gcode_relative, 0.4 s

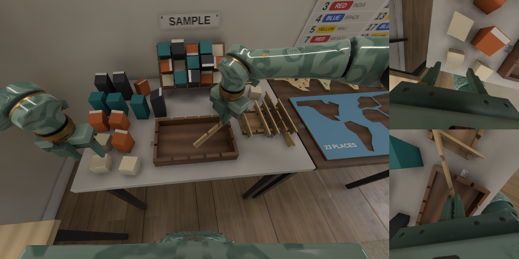R 504 -104 103, 0 0 -100, -73 -68 0, 4. L 378 316 100, 0 1 -100, 14 -99 -1, 62. Base. Camera 169 0 528, 57 0 -82, -1 -100 0

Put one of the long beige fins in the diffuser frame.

T1 G91 G1 X-41.2 Y81.0 Z-9.4 A0.4 B-0.3 C-30.6 S0.0
